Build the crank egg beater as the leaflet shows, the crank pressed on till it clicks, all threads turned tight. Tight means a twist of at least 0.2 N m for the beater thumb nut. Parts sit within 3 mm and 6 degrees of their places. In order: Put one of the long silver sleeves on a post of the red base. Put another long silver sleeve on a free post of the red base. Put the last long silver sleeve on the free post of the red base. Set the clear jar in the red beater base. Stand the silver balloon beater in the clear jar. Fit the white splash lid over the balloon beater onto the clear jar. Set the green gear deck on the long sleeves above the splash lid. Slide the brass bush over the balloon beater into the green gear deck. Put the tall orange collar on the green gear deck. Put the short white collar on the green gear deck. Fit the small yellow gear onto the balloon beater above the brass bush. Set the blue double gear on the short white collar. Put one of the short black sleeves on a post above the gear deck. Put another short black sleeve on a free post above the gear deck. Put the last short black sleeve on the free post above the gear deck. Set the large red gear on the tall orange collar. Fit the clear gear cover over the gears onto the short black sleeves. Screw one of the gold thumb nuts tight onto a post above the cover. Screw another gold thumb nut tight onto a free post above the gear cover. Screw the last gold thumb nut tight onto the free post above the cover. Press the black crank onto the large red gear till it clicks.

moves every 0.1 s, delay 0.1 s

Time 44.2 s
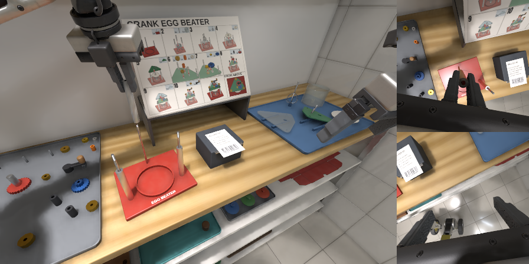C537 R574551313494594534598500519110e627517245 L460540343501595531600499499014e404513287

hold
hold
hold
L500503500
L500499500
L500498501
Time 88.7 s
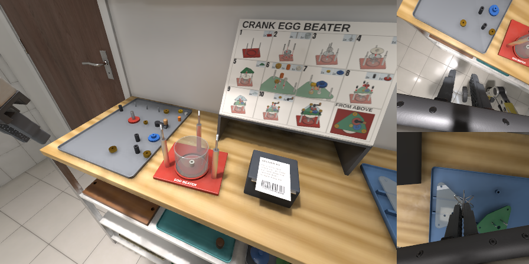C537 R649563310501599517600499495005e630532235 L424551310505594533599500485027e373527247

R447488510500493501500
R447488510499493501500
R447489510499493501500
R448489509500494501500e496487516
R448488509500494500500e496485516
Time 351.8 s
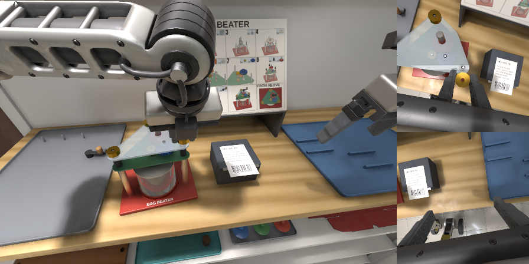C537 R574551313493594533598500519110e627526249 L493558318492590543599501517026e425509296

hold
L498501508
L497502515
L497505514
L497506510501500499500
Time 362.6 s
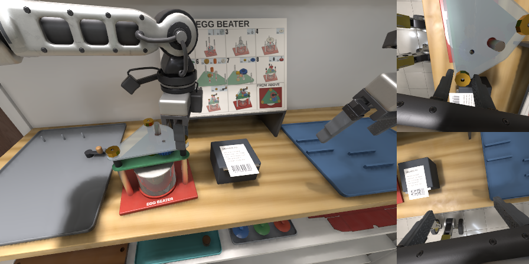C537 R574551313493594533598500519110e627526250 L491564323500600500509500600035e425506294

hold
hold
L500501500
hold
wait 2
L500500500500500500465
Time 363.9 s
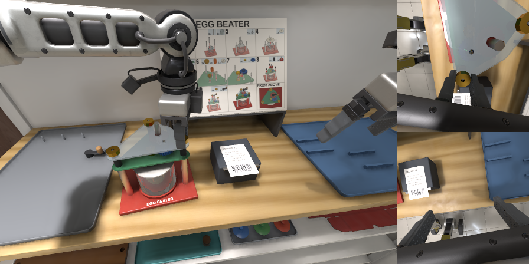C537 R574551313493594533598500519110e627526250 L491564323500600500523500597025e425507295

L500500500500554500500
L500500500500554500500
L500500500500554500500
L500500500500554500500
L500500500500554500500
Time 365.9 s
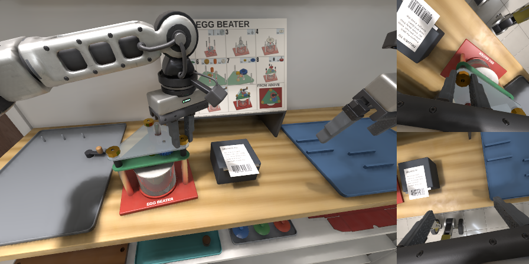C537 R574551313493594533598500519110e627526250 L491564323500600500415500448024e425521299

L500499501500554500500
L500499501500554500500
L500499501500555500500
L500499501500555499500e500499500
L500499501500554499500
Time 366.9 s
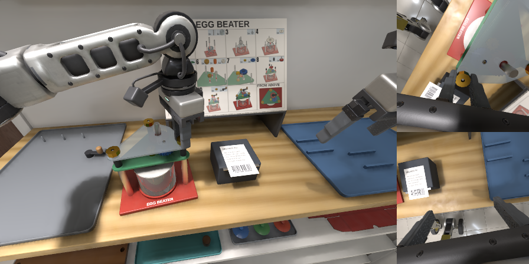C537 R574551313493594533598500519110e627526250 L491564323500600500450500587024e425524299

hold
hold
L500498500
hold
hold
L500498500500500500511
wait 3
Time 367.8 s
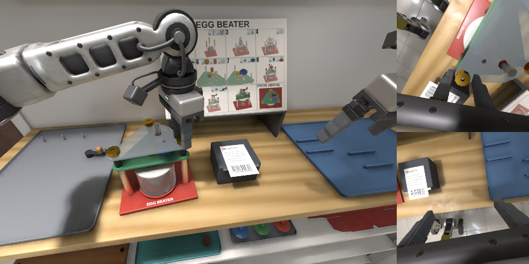C537 R574551313493594534598500519110e627526250 L491564323500600500450500587035e425524299

L500501500499488500500
L500501500499466500500
L500500500500451500500
L500500500501447500500
L500500500500446500500
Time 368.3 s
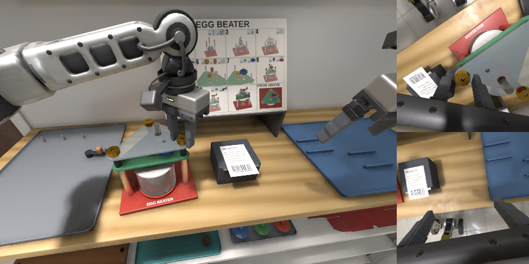C537 R574551313493594533598500519110e627526249 L491564323500600500413500550035e425523299

L500500500500446500500
L500500500500446500500
L500500500500446500500
L500500500500446500500
L500500500500446500500
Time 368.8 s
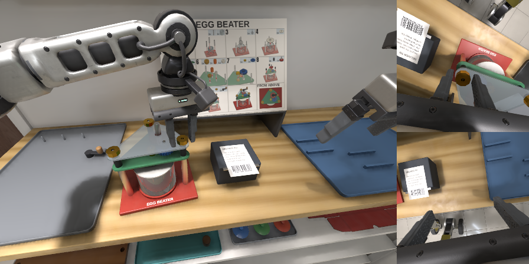C537 R574551313493594533598500519110e627526250 L491564323500600500411500454035e425522299

L500500500500446500500e499492498
L500500500500445500500
L500500500500445500500
L500500500500446500500
L500500500500446500500
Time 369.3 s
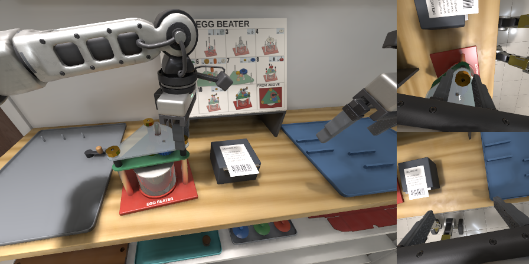C537 R574551313493594533598500519110e627526250 L491564323500600500493500400035e424518298

L500500500500446500500
L500500500500446500500
L499500500500446500500
L500499500500446500500e501490498
L500500500500446500500
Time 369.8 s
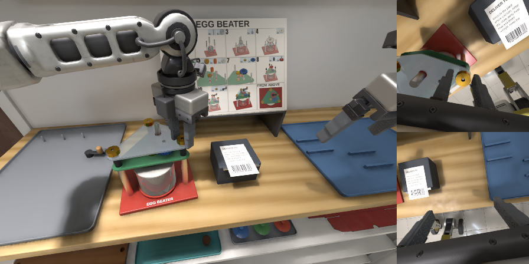C537 R574551313493594533598500519110e627526250 L491564323500600500580500440035e424516297

L500500500500446501500
L500500500500446501500
L500500500500446500500
L500500500500446500500
L500500500500446500500
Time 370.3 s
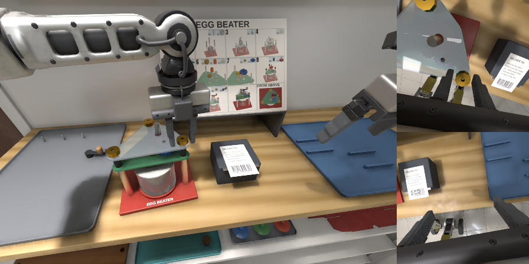C537 R574551313493594533598500519110e627526249 L491564323500600500593500536035e424511296

L500500500500446500500
L500500500500446500500e502488496
L500500500500445500500
L500499500500457500500
L500500500500480500500
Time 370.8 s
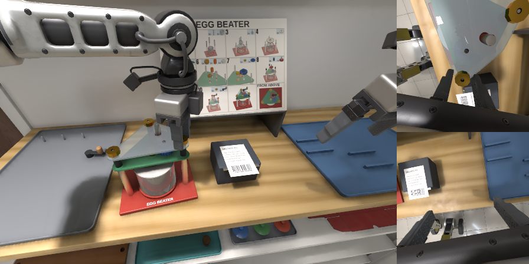C537 R574551313493594533598500519110e627526250 L491564323500600500515500599035e425505294

L500500500500495500500
hold
hold
L500500500500501500465
hold
hold
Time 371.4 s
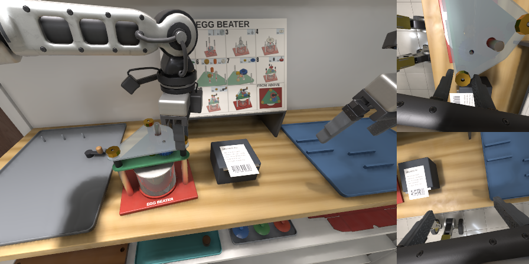C537 R574551313493594533598500519110e627526250 L491564323500600500511500599030e425505294

hold
L500500500500512500500
L500500500500533500500
L500500500500548500500
L500500500500553500500
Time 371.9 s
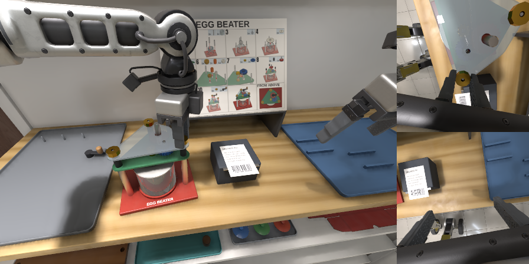C537 R574551313493594533598500519110e627526250 L491564323500600500533500594025e425506295

L500500500500554500500
L500500500500555500500
L500500500500555500500
L500500500500554500500
L500500500500554500500
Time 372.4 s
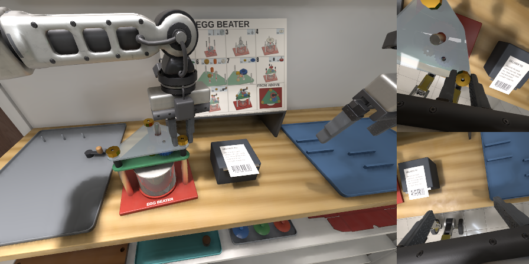C537 R574551313493594533598500519110e627526249 L491564323500600500597500523024e424512296

L500500500500554500500
L500500500500554500500
L500500500499554500500e500504501
L500500500499554500500
L500500500500554500500
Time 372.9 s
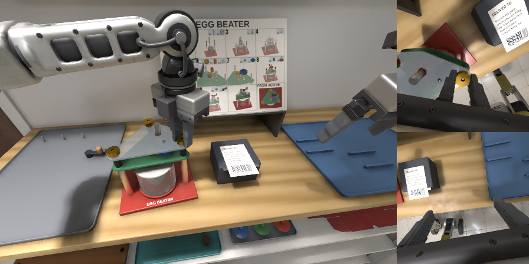C537 R574551313493594533598500519110e627526249 L491564323500600500572500430024e424515298

L500500500500555500500
L500500500499555500500
L500500500499554500500
L500500500499554500500
L500500500499554500500
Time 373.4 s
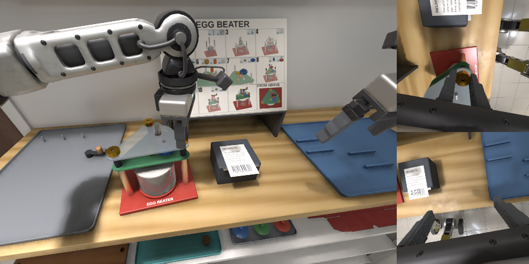C537 R574551313493594533598500519110e627526250 L492564323500600500479500402024e425519298

L500500500499554500500
L500500500499554500500
L500500501499554500500
L500500501499555500500e500501500
L500500501500555500500
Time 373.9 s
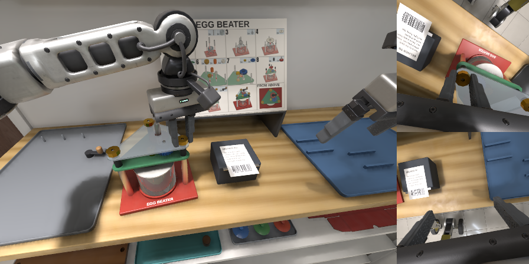C537 R574551313493594533598500519110e627526250 L491564323500600500406500466024e425522299

L500499501500554500500
L500499501500554500500
L500499501500554500500
L500499501500554500500
L500499501500542500500
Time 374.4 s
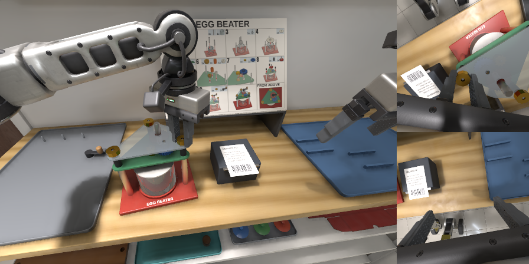C537 R574551313493594533598500519110e627526250 L491564323500600500421500562024e425524299

L500499501500521500500
hold
hold
L500499500500499500511
hold
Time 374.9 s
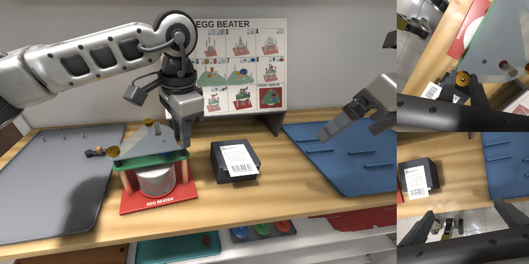C537 R574551313493594534598500519110e627526250 L491564323500600500451500587024e425525299

hold
hold
L500500500499497500500
L500500500500478500500
L500500500500457500500
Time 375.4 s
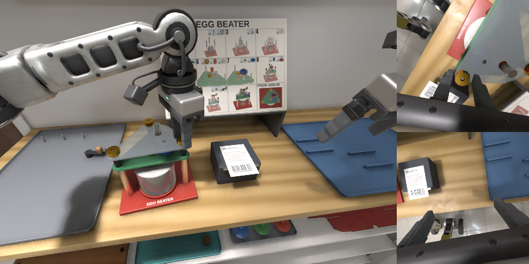C537 R574551313493594533598500519110e627526250 L491564323500600500439500579035e425524299

L500500500500448500500
L500500500500446500500
L500500500500446500500
L500500500500446500500e500492499
L500501500500446500500
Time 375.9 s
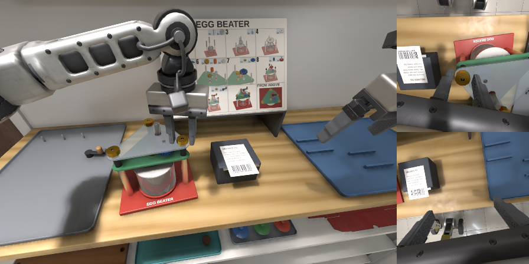C537 R574551313493594533598500519110e627526250 L491564323500600500400500502035e425523299

L500500500500446500500
L500500500500446500500
L500500500500445500500
L500500500500445500500
L500500500500446500500
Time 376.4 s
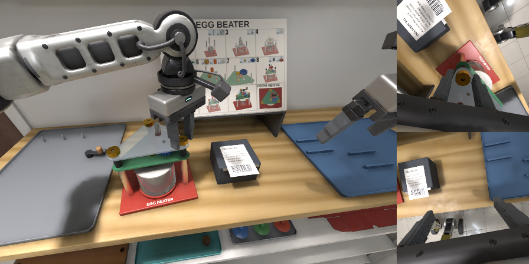C537 R574551313493594533598500519110e627526249 L491564323500600500454500411035e424520299

L500500500500446500500
L500500500500446500500
L500500500500446500500e500491498
L500500500500446500500
L500499500500446500500
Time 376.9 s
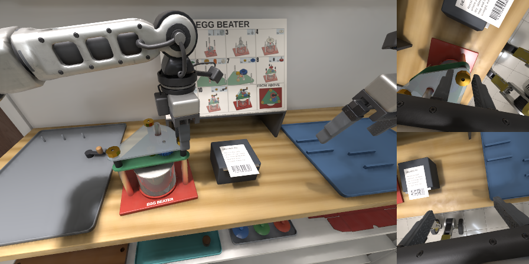C537 R574551313493594533598500519110e627526249 L491564323500600500541500409035e424517298

L500500500500446501500
L500500500500446501500
L500500500500446500500
L500500500500446500500
L500500500500446500500
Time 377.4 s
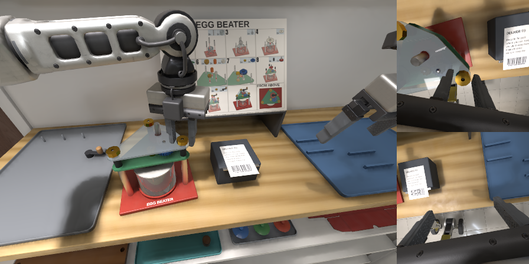C537 R574551313493594533598500519110e627526249 L491564323500600500599500486035e424514297

L500500500500446500500
L500500500500446501500e500489496
L500500500500445501500
L500500500500445500500
L500500500500446500500
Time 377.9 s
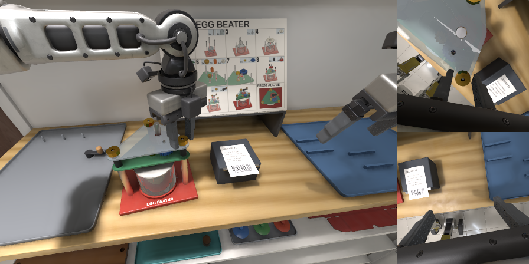C537 R574551313493594533598500519110e627526250 L491564323500600500556500583035e425508295

L500499500500450500500
L501500500500468500500
hold
hold
hold
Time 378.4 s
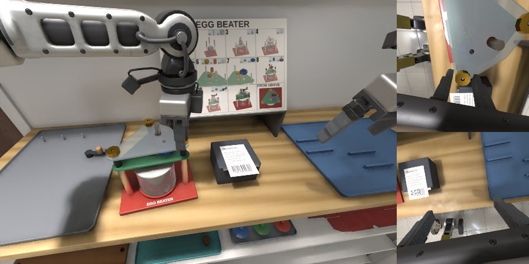C537 R574551313493594533598500519110e627526250 L492564323500600500511500599035e425506295

hold
hold
hold
L500501500
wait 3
L500500500500500500465
hold
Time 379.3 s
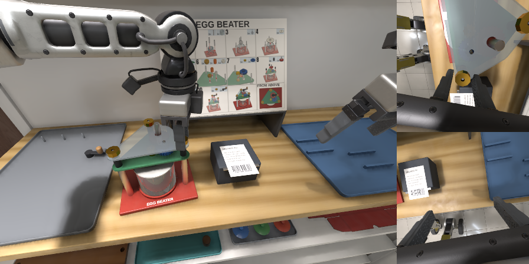C537 R574551313493594533598500519110e627526250 L492564323500600499511500599035e425506295

hold
hold
L500500500500512500500
L500500500500533500500
L500500500500548500500
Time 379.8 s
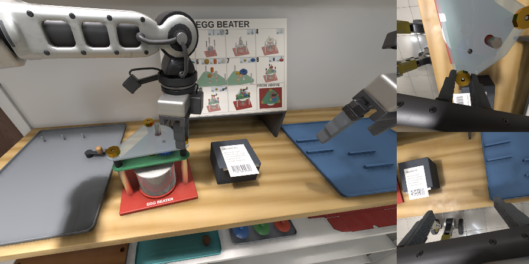C537 R574551313493594533598500519110e627526250 L492564323500600499524501597025e425507295

L500500500500553500500
L500500500500554500500
L500500500500555500500
L500500500500555499500
L500500500500554499500e498505501
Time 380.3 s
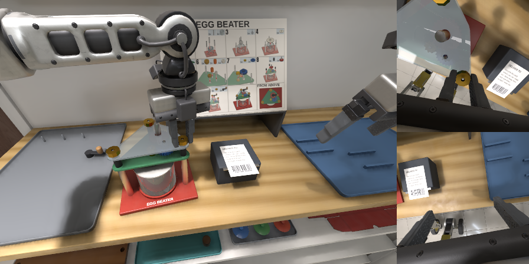C537 R574551313493594533598500519110e627526249 L491564323500600500595500533024e425511296

L500500500500554499500
L500500501500554499500
L500500500500554499500
L500499500500554499500
L500499500499554499500
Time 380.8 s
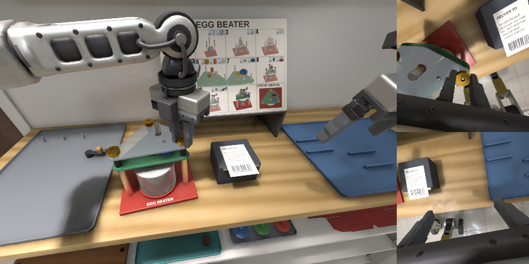C537 R574551313493594533598500519110e627526249 L491564323500600500578500438024e424515297

L500499500499554500500
L500499500499554500500
L500499500499555500500
L500499500499555500500
L500499500499554500500e499502500
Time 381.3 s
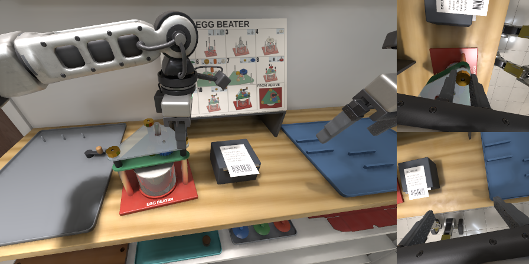C537 R574551313493594533598500519110e627526249 L491564323500600500488500401024e424519298

L500499500499554500500
L500499500499554500500
L500499500499554500500
L500499500499554500500
L500499500499554500500
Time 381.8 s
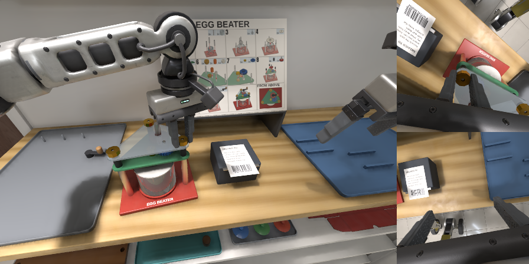C537 R574551313493594533598500519110e627526249 L491565323500600500410500457024e424521299

L500499500499555500500
L500499500500555500500
L500499500500554500500
L500499500500554500500
L500499500500554500500
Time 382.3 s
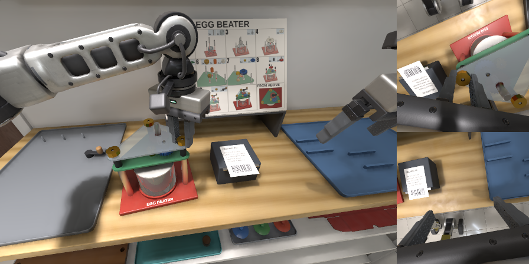C537 R574551313493594533598500519110e627526249 L491565323500600500415500553024e425524299

L500499500500542500500
L500499500500521500500
hold
hold
hold
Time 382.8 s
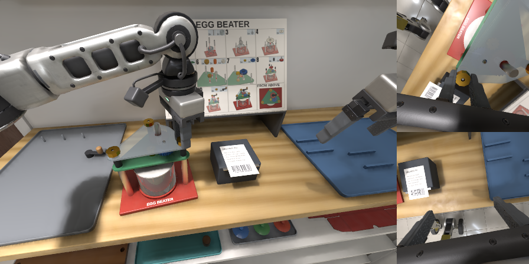C537 R574551313493594533598500519110e627526249 L492565323500600500450500587024e425525300

hold
hold
L500498500
hold
hold
L500498500500500500511
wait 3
L500501500499488500500
L500500500500467500500
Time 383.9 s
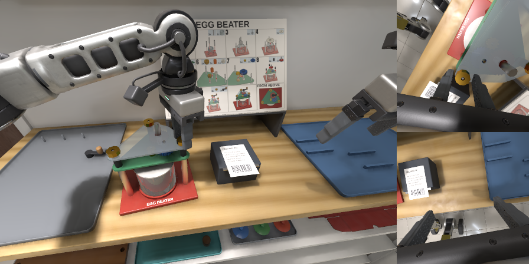C537 R574551313493594533598500519110e627526249 L492564323500600500448500586035e425525300

L500500500500451500500e500492499
L499500500500446500500
L500500500500446500500
L500500500500446500500
L500500500500446500500
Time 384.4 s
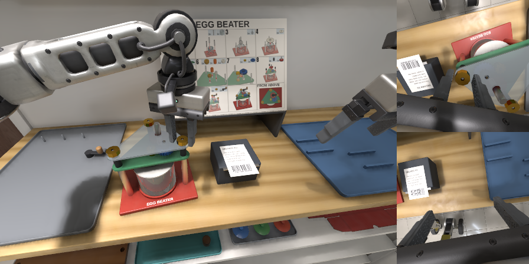C537 R574551313493594533598500519110e627526250 L491564323500600500402500522035e425522299

L500500500500446500500
L500500500500446500500
L500500500500446500500
L500500500500446500500
L500500500500446500500
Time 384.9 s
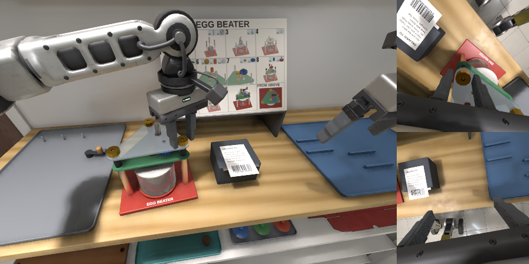C537 R574551313493594533598500519110e627526250 L491564323500600500429500429035e425521299

L500500500500446500500
L500500500500446500500e499491498
L500500500500445500500
L500499500500445500500
L500500500500446500500
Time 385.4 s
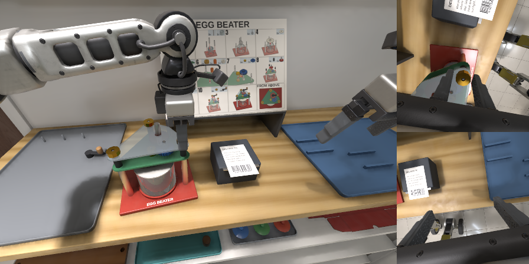C537 R574551313493594534598500519110e627526249 L491564323500600500522500403035e424517298

L499500500500446501500
L500500500500446501500
L501500500500446500500
L500500500500446500500
L499499500500446500500
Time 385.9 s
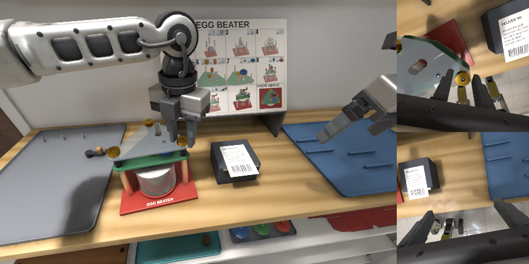C537 R574552313493594533598500519110e627526249 L492564323500600499594500467035e424514297

L500500500500446500500e501489497
L500500500500446500500
L500500500500446501500
L500500499500446501500
L501500500500446500500
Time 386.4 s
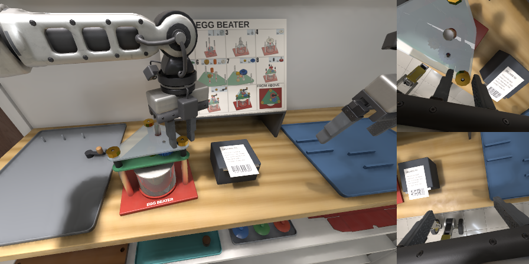C537 R574552313493594533598500519110e627526249 L491564323500600499578500562035e425510296

L500500500500446500500
L500500500500458500500
L500500500500479500500
hold
hold
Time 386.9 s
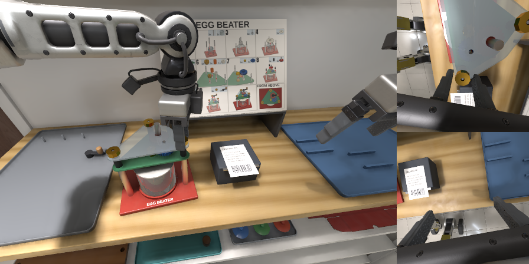C537 R574552313493594533598500519110e627526249 L491564323500600500511500599035e425506295

hold
hold
hold
L500501500
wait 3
L500500500500500500465
